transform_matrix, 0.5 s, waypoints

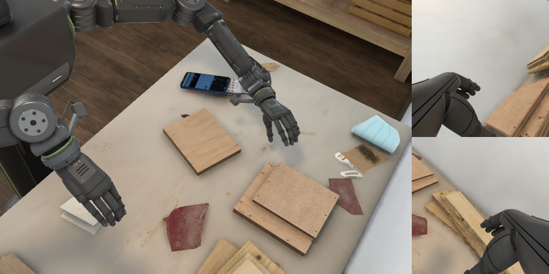R 519 -167 297, 0 0 -100, 100 0 0, 81, tips 13 -10 103, 18 89 104, 3 90 105, -11 90 102, -24 88 86. L 676 317 97, 61 -37 -70, -60 36 -72, 81, tips 13 10 103, 18 -89 104, 3 -89 105, -11 -90 102, -24 -87 86. Camera 865 -380 978, -32 52 -79, 81 58 5
right matrix: 0.001 1.000 -0.002 0.519 1.000 -0.001 -0.001 -0.167 -0.001 -0.002 -1.000 0.297; gripper: 0.081; thumb: 0.013 -0.010 0.103; index: 0.018 0.089 0.104; middle: 0.003 0.090 0.105; ring: -0.011 0.090 0.102; little: -0.024 0.088 0.086
left matrix: -0.519 -0.595 0.613 0.676 -0.855 0.361 -0.373 0.317 0.001 -0.718 -0.696 0.097; gripper: 0.081; thumb: 0.013 0.010 0.103; index: 0.018 -0.089 0.104; middle: 0.003 -0.089 0.105; ring: -0.011 -0.090 0.102; little: -0.024 -0.087 0.086

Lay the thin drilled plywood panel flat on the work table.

right matrix: 0.001 1.000 -0.001 0.519 1.000 -0.001 0.000 -0.167 0.000 -0.001 -1.000 0.297
left matrix: -0.527 -0.588 0.614 0.684 -0.850 0.363 -0.382 0.311 0.002 -0.723 -0.691 0.069; gripper: 0.044; thumb: 0.013 -0.012 0.105; index: 0.018 -0.067 0.106; middle: 0.003 -0.067 0.105; ring: -0.010 -0.067 0.102; little: -0.023 -0.073 0.091
